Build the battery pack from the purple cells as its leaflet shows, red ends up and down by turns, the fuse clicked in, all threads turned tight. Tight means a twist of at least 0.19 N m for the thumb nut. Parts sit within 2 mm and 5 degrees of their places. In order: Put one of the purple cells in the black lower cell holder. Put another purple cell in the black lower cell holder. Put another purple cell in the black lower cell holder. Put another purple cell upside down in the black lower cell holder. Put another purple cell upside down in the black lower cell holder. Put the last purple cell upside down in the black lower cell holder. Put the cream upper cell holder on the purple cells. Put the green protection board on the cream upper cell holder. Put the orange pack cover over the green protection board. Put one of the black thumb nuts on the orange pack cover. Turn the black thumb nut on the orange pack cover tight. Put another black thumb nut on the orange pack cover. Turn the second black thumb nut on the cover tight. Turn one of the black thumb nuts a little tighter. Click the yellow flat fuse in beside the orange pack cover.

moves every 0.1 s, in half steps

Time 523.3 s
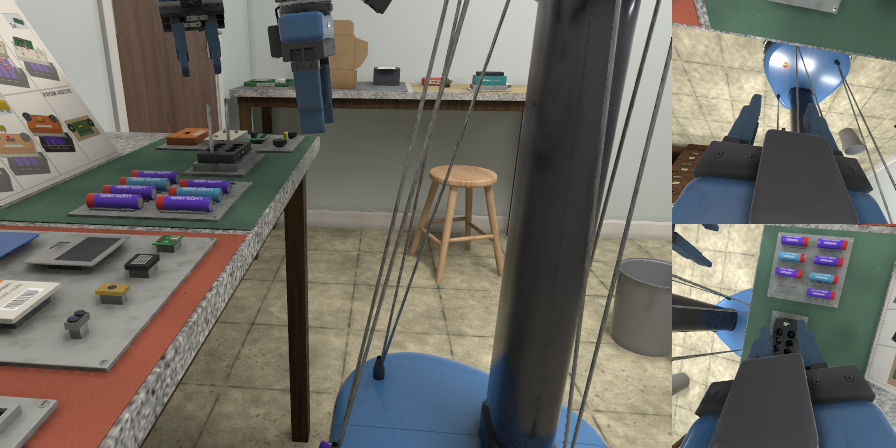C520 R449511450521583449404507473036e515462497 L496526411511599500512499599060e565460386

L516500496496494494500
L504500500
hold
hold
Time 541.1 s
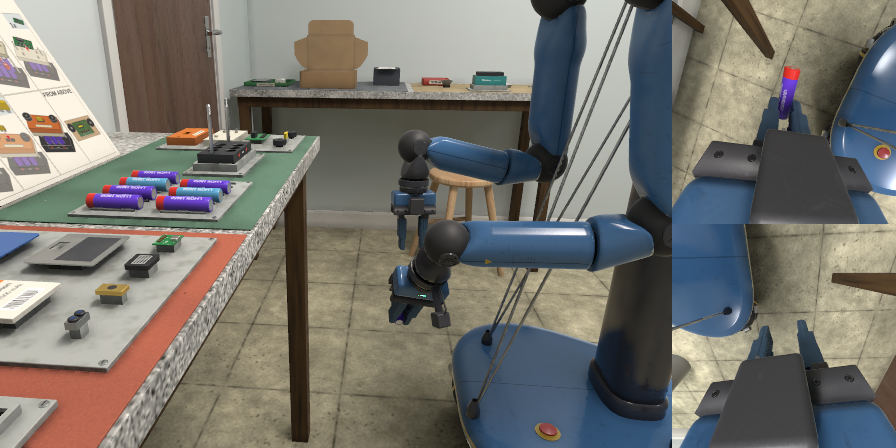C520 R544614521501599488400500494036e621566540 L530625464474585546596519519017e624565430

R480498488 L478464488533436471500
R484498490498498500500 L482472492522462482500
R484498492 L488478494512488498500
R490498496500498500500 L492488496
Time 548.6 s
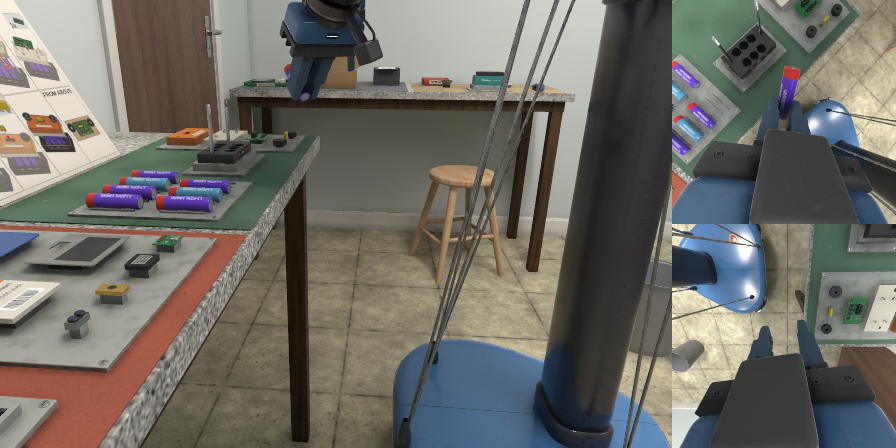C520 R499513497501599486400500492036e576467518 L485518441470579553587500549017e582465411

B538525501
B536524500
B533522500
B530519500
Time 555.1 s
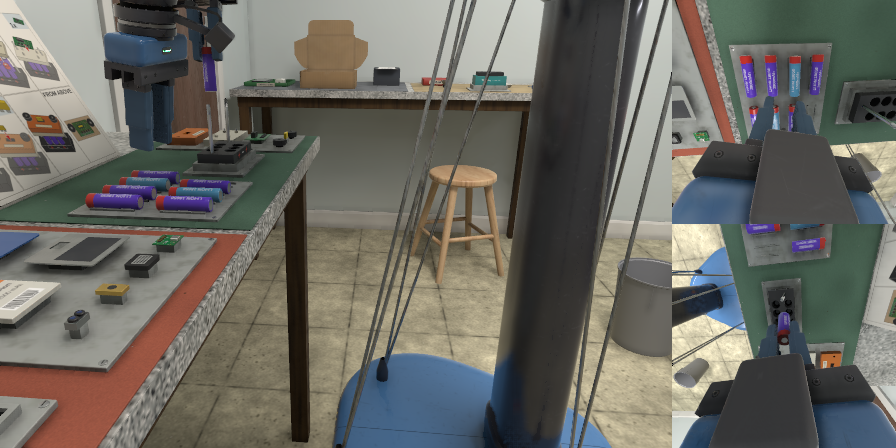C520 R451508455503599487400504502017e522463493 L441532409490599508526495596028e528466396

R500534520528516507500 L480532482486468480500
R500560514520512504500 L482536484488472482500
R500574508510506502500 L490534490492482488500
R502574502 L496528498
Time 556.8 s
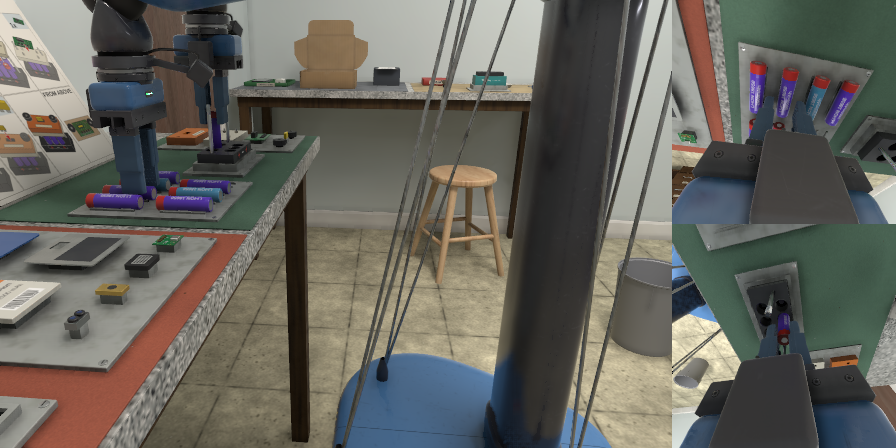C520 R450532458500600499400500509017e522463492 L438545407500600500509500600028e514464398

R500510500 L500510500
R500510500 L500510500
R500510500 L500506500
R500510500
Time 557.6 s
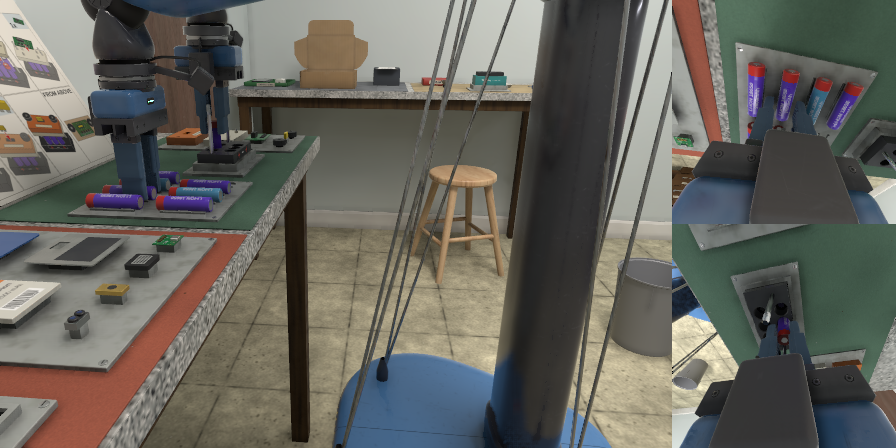C520 R450536458500600499400500509017e521462491 L438547407500600500509500600028e514464398

R500502500502500500510 L500500500500498500485
R500502500502500500503
R500502500500500500500
hold
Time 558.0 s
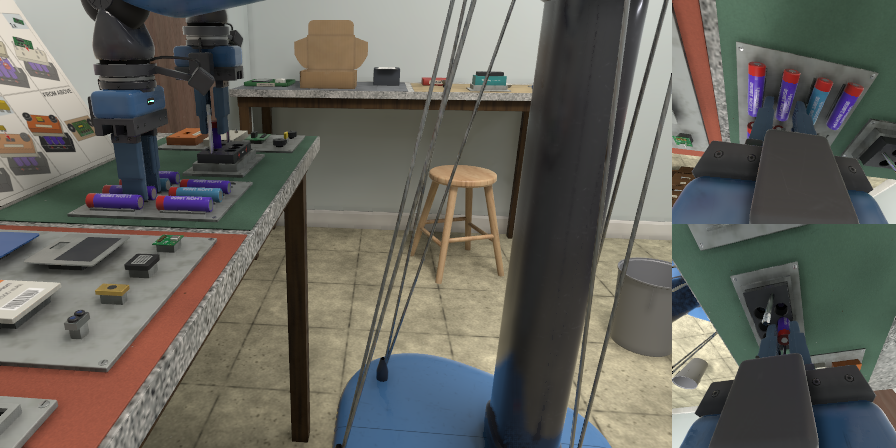C520 R450536458500600500400500509019e521462491 L438547407500600500508500600028e514464398

hold
hold
hold
hold
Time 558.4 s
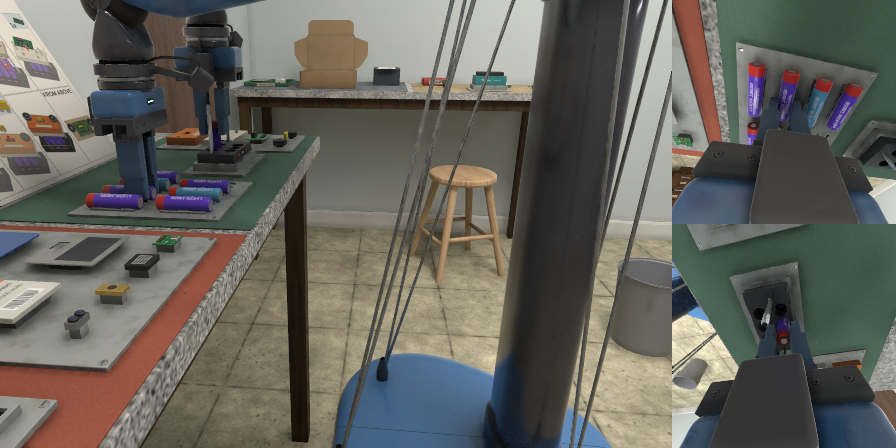C520 R450536458500600500400500509020e521462491 L438547407500600500508500600018e514464398

hold
hold
L500500500500500500495
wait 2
R502482500 L500484500
R500460500 L502466502502504502500
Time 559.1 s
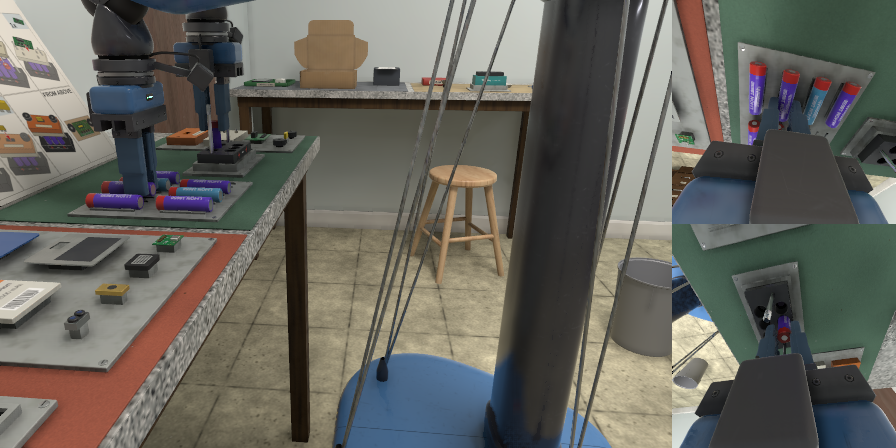C520 R450533458500600500400500509020e522463491 L438545407500600500509500600017e514464398

R500434500 L508454510506514508500
R500414498498498500500 L514450520510526514500
R500418490486492496500 L517456526512534518500
R496436482472484493505 L519464528514538520500
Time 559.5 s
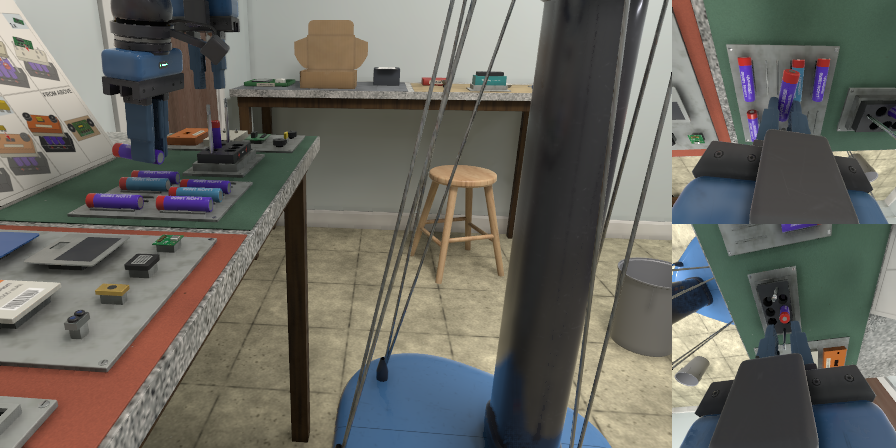C520 R450516456502600492400502505020e522463492 L441535411489599509530495595017e524466397

R492462478464480491500 L521470530514538522500
R491480474462478491507 L521470530516538522500
R491486474460476491500 L519470530516540522500
R493488474458476491503 L519468530516540522500
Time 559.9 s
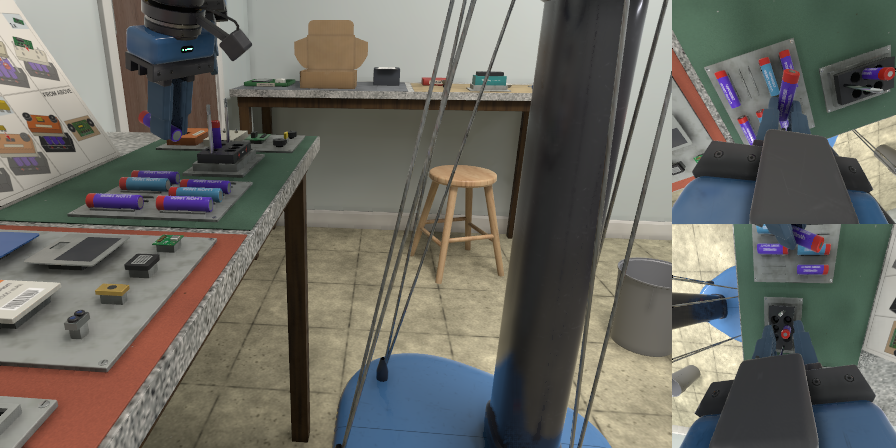C520 R448512450512593465401507486030e518462494 L445528418478594525558492581017e537467395

R495488474458476491500 L523468533516540522500
R495486474458476491500 L523468533513538524500
R495486474458476491500 L523468531514536522500
R495486476460476491505 L521470528514536520500
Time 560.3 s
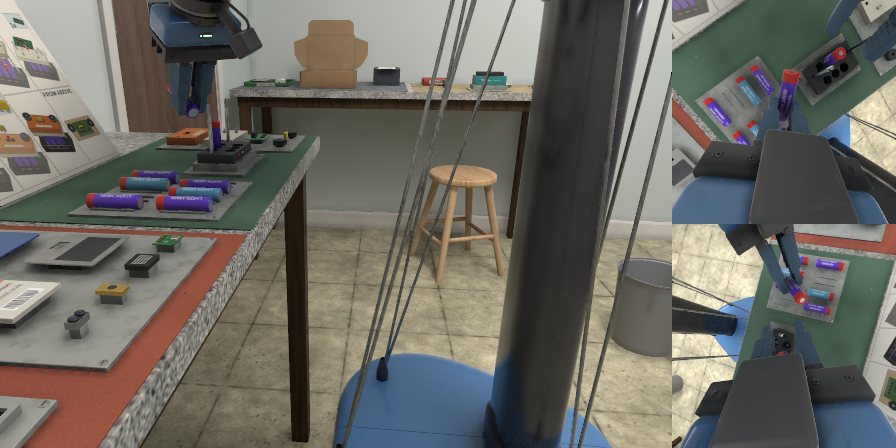C520 R447509444527576441406506465035e511459495 L451521425472586542580497560017e546466395

R495488474460476491500 L518478522512528516500
R499494470462478491500 L512484514508520510500
R509508464474486493500 L506492506504510504500
R517518460486492498500 L502498502502504502500
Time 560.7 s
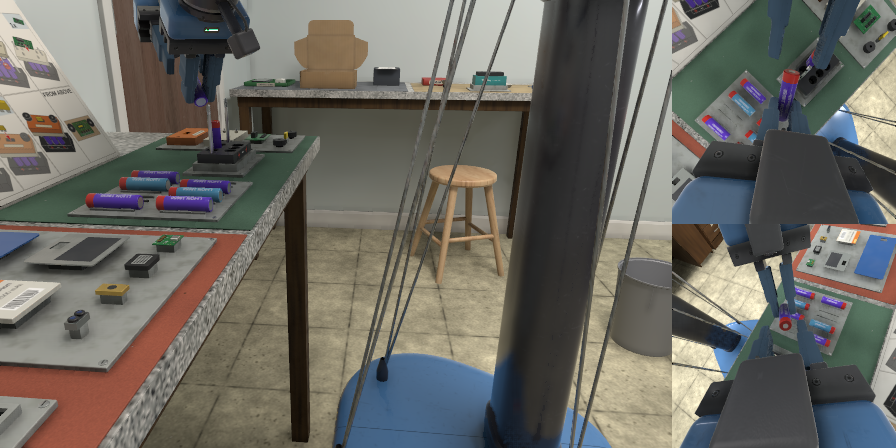C520 R448509437540559429412501452035e501454494 L453518427472582550587500550017e549465395

R519520464494496500500
R517520474
R508512486 L500498500
hold
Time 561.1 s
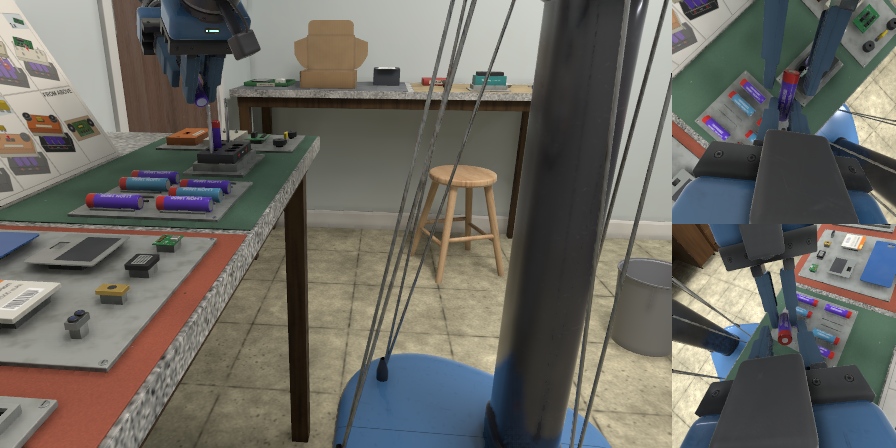C520 R450513432540558429413500451035e500453492 L453518427472582550587500549017e549465395

hold
hold
R502500500500500500477
hold
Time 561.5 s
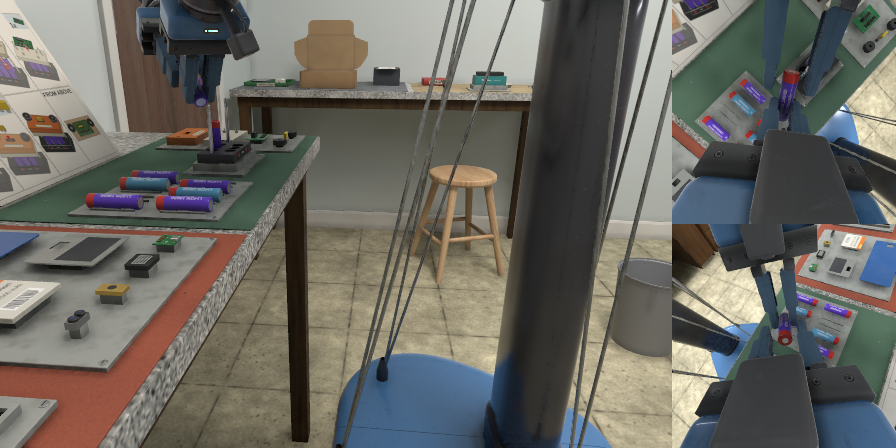C520 R450513433540558429413500451035e500454492 L453518427472582550587500549017e549465395

hold
hold
hold
hold
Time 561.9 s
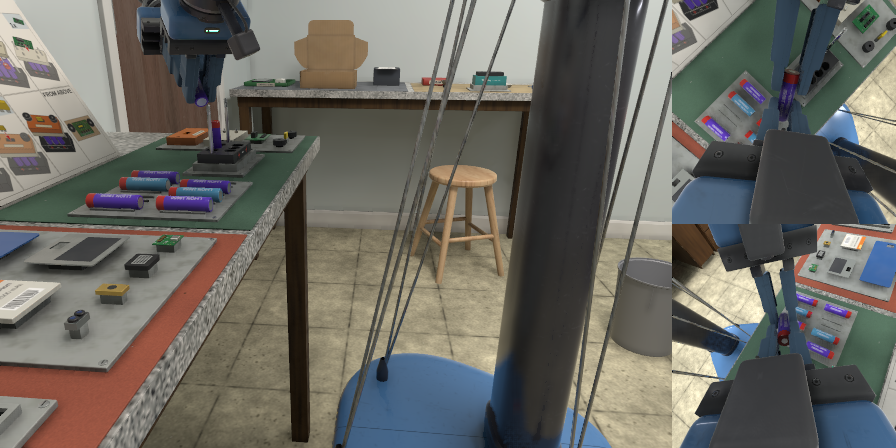C520 R450513432540558429413500451017e501454492 L453518428472582550587500549017e549465395

hold
hold
L500500500500498500511
hold
hold
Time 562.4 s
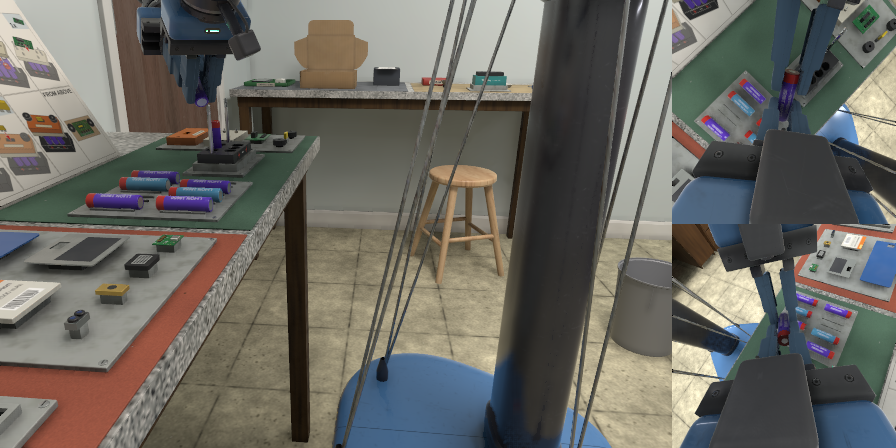C520 R450513432540558429413500451017e500453492 L453518428472582550587500549017e549465395

hold
hold
hold
R498498502 L502498498
R496492512 L508488488
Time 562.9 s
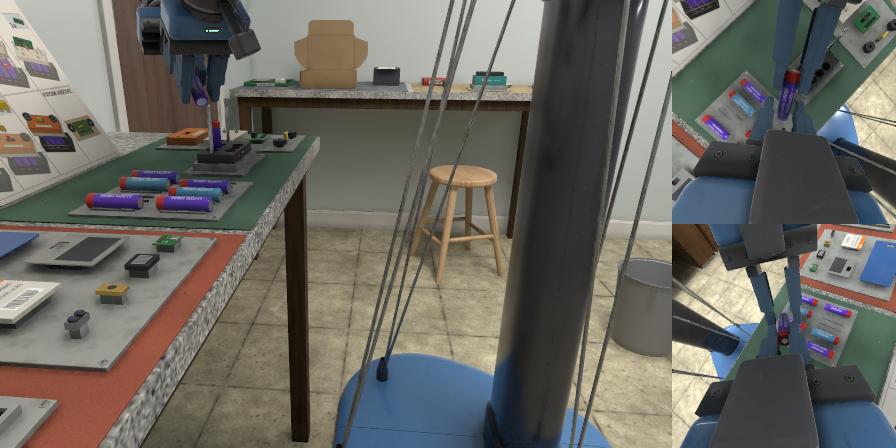C520 R450512433540558429413500451017e500454492 L453518427472582550587500550028e549465395

R494484522504504500500 L510482478498496498500
R501484532518510504500 L500496480492482490500
R509488540530516507500 L488514490488470482500
R513490542536522507500 L480526498486462478500
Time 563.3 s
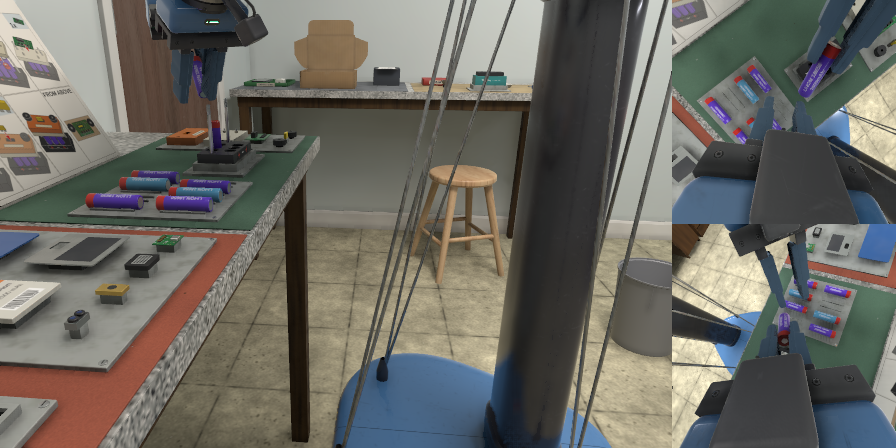C520 R451509441531570436409504460017e508458495 L452518424473587540577495563028e549465395

R513490540538522509500 L476532501484460478500
R515494538538522509500 L474534501484460478500
R515496536538522507500 L474532501485460476500
R513496536538522507500 L476532503485460476500
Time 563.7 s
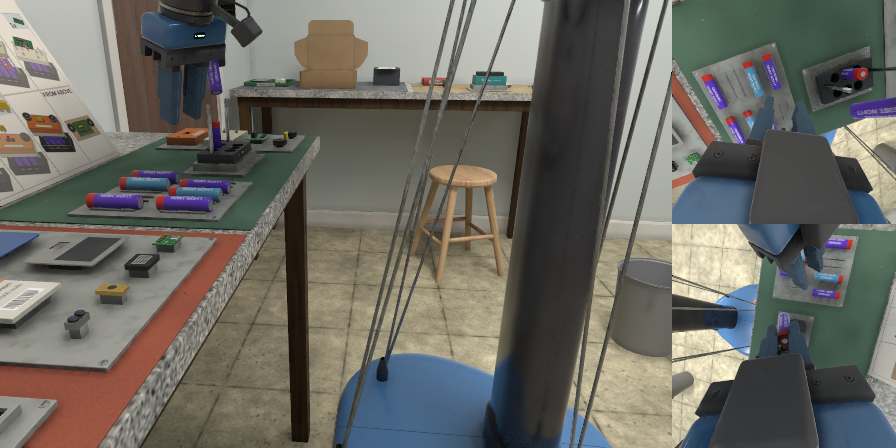C520 R454508449517588455403507478017e520463496 L446526424479596521553493584028e538467395

R513496536538522507500 L478532504484458478500
R513496536538522509500 L478532504486458478500
R513498536538522509500 L478530504486460478500
R511502534538522507500 L480534506486462478500
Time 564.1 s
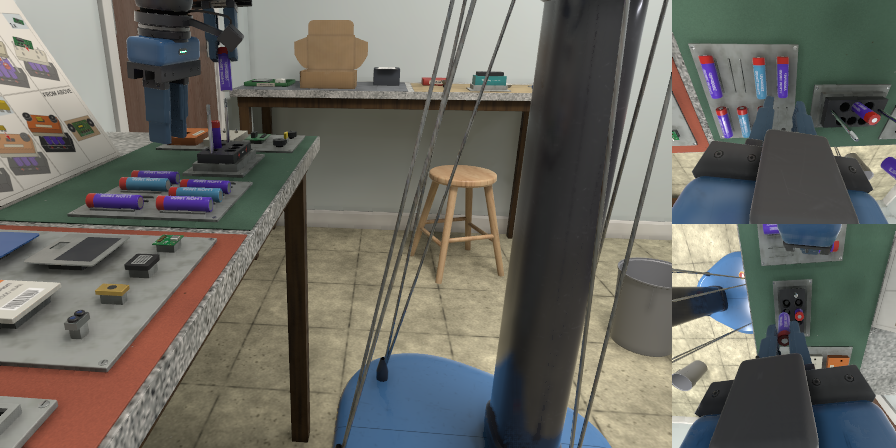C520 R457507457505598481400505498017e527464496 L441533425492600506523496597028e524466399

R511510530536520507500 L482538504486466480500
R507534524528516507500 L488538502492478488500
R504558518520512504500 L496534502498492494500
R504574510 L502520500500498498500
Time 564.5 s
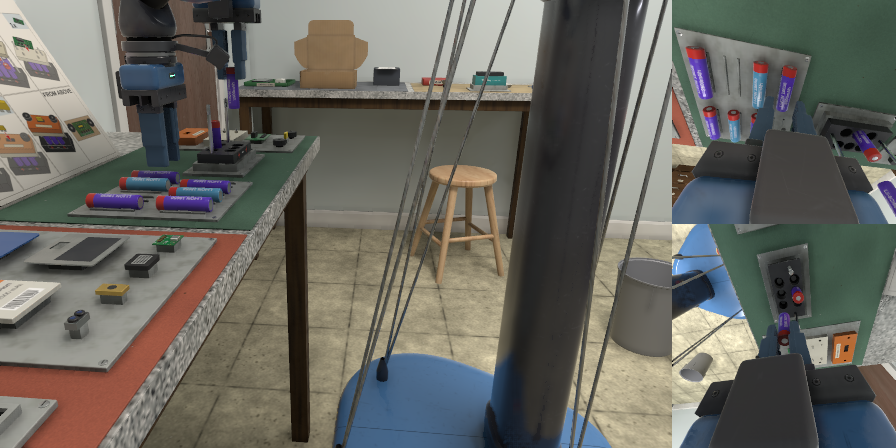C520 R458515462500600499400501509017e530465496 L439541426501600500509500600028e514464402

R504574502 L500504500
R502558500500500500500
R500540498
R500518498
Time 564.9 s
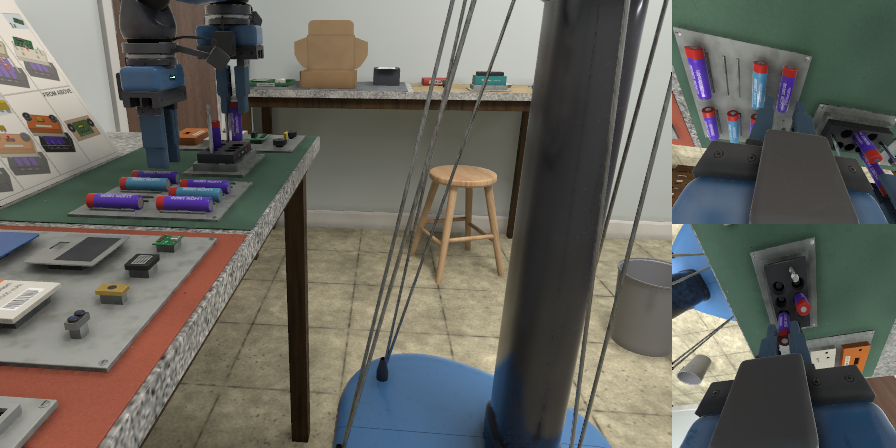C520 R458528462501600500400501510017e531465496 L439541426500600500509500600028e513464402

R500504500
hold
hold
R502500500 L502500500
R502504500 L502504500
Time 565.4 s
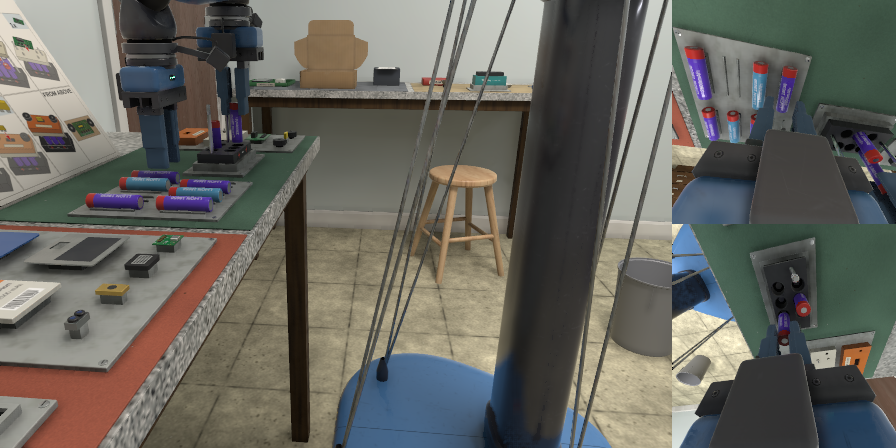C520 R458529462500600500400500510017e531465496 L439542426500600500509500600028e513464402

R502506498 L502508500498500502500
R500508498 L502510500
R500510500 L502508500
R500510500 L500506500
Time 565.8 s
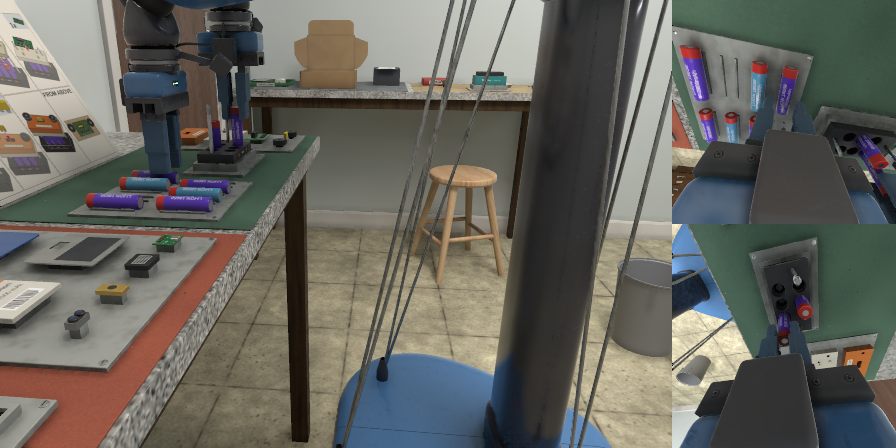C520 R459531462501600500400501510017e531465496 L440543426500600499509501600028e514464402

R500510500 L500508500
R500510500 L500508500
R502510500 L500508500
R500510500 L502508500
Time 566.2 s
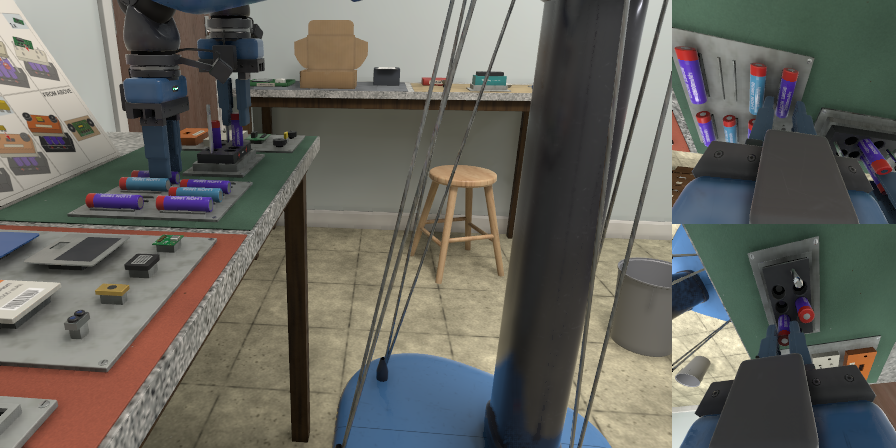C520 R459533462501600500400501510017e530465496 L440545426499600499509501600028e513464403

R500512500 L502508500
R500510500 L500506500
R500508500 L500506500
hold
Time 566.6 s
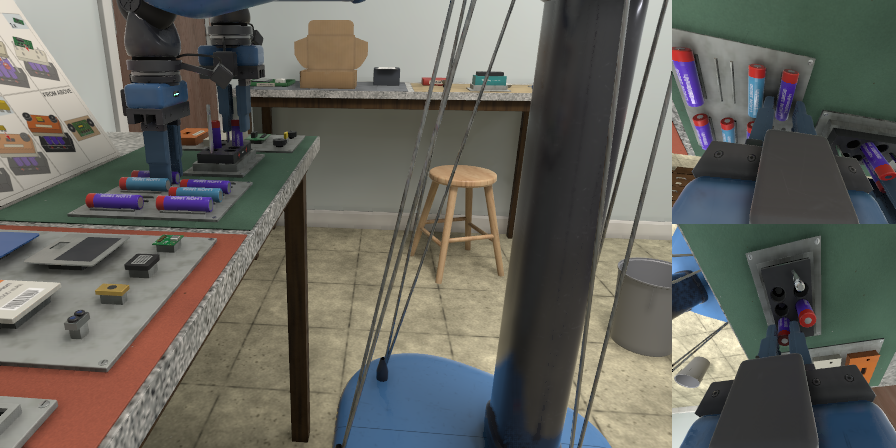C520 R459536462501600500400501510017e530465495 L440547426499600499509501600028e513464403

hold
R502502500500500500510 L500498500500500500485
R502502500500500500503
hold
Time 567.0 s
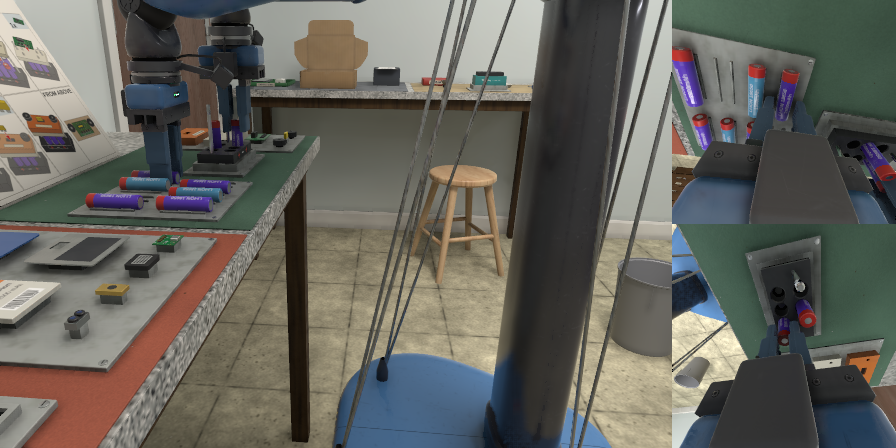C520 R459536462500600500400500510021e530465495 L440547426499600499509501600028e513464403

hold
R500500500
hold
hold
L500500500500500500495
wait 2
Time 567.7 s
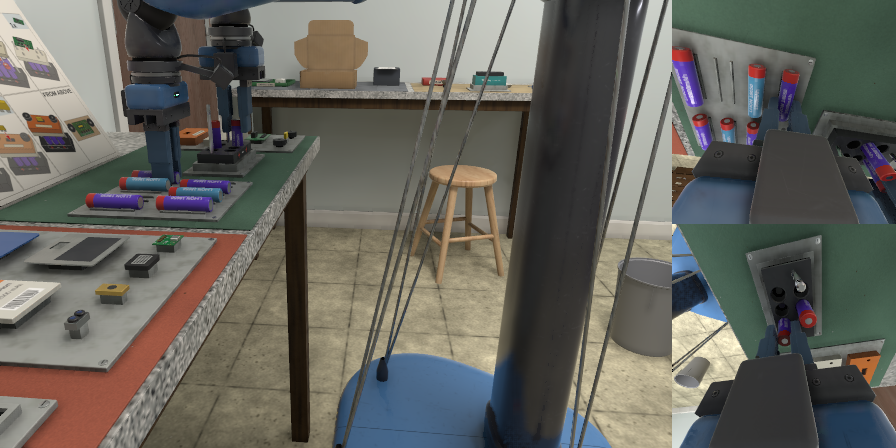C520 R459536462500600500400500510020e530465495 L440547426499600499509501600017e513464403

R500482500 L500484500
R500462500 L502466500502502500500
R500434500 L506454500506514508500
R500412498498498500500 L510450500510526516500
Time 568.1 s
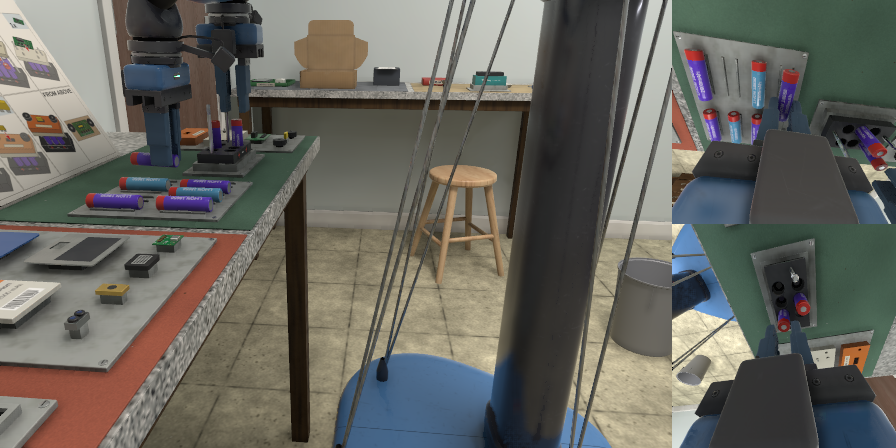C520 R458525462500600499400500509020e531465496 L441539426495600503517498599017e517465401

R494416488486492498500 L516456500512534518500
R487436476474484493505 L518464500514538520500
R481460470464478491500 L518470502516538522500
R479480468460476491507 L516470504515538524500
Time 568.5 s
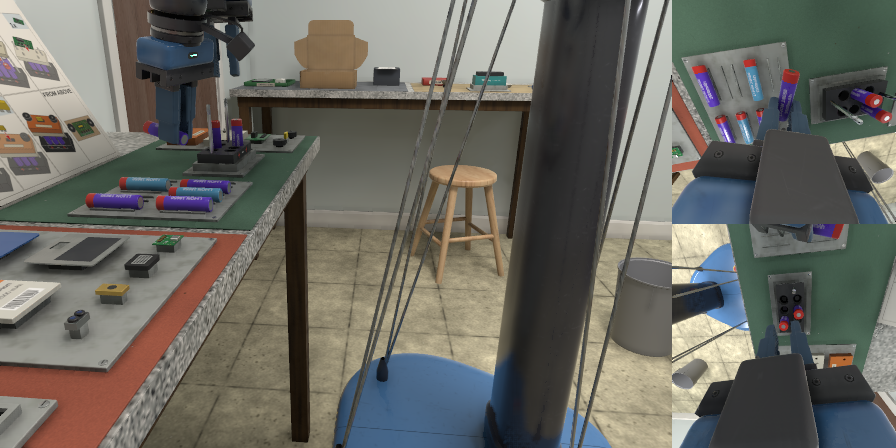C520 R456513457506597479400505496020e528464496 L445531426482597517544493589017e530466397

R479488466458476491500 L518470504513540524500
R479488466458476491509 L520468504514540522500
R481486468458476491500 L520468502516538522500
R481486468458476491503 L520468502516538522500
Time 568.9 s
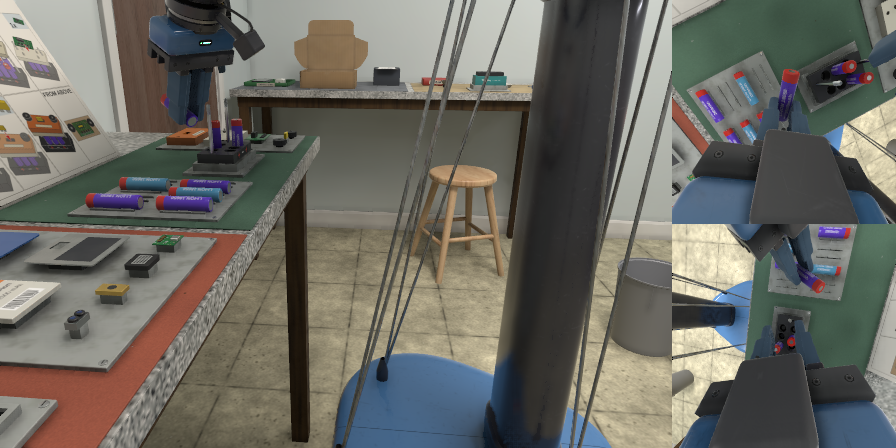C520 R451511450518587454403508477030e519462496 L448525427474591532567494574017e542466394

R481486470460476491500 L520468504514538522500
R483486470460478491500 L518470504514536520500
R485490468460478491500 L516478502512528516500
R489494466462478493503 L512484502508520512500
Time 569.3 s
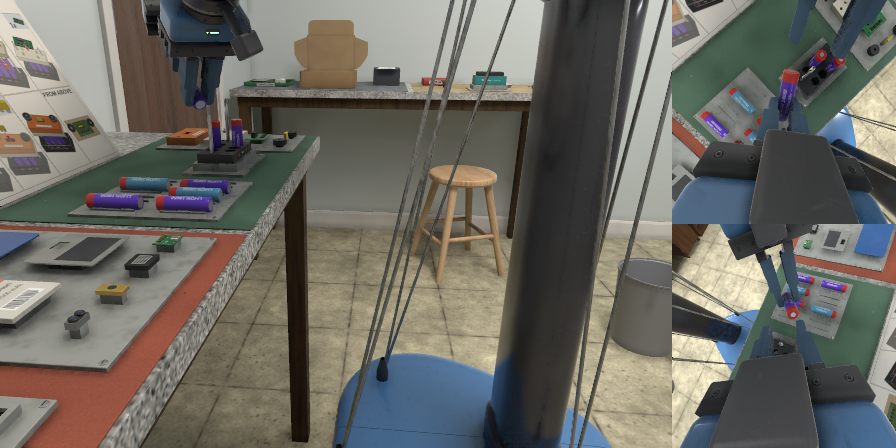C520 R448508443533568435409504458033e506457496 L452519427471583548584499553017e549465395

R501506460474486495500
R511518458486492498500
R517522464
R515520472498500500500 L502498500
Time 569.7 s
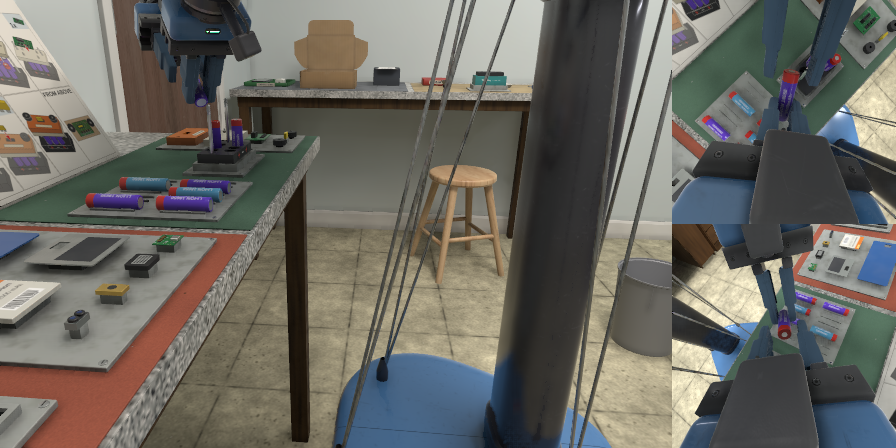C520 R449512434540558429413500451036e500453493 L453518427471581550587500550017e550465395

R510512486
L500498500500502500500
L500500500
hold
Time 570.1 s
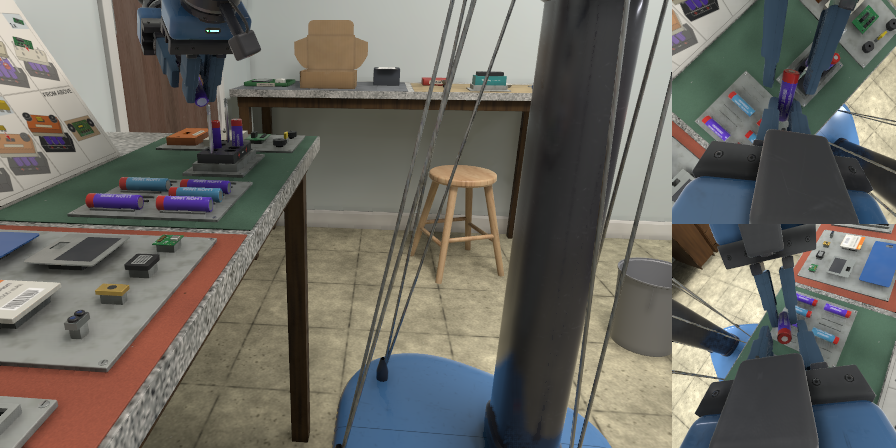C520 R450513433540557428413500451036e500454492 L453518427471581550587500549017e550465395

R500500500500500500477
hold
hold
hold
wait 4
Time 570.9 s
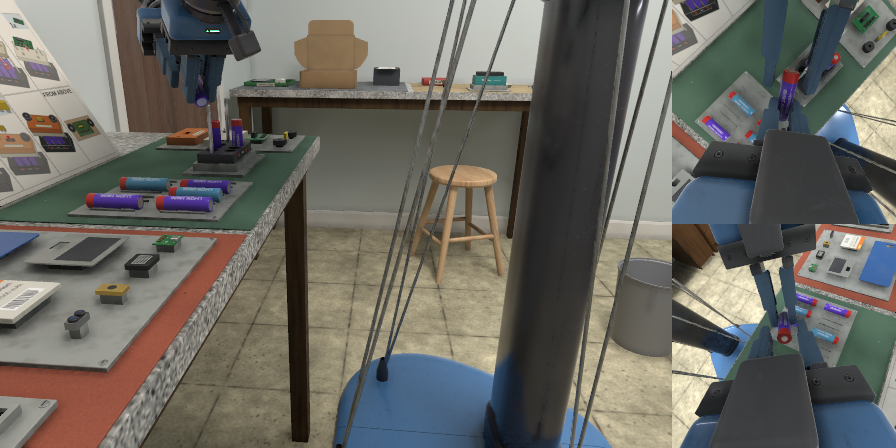C520 R450513433540557428413500451035e500453492 L453518427471581550587500549017e550465395

hold
hold
L500498500500500500511
hold
R500500500500500500495
